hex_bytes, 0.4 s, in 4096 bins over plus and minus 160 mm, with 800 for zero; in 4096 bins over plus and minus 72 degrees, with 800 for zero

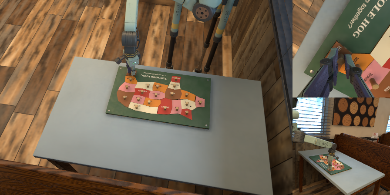R -75 1026 785, 0 100 0, 43 0 -90, 12. Base. Camera 1069, 0 86 51, 100 0 0

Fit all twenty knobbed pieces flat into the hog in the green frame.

7FE80182C80080180EF03800800800
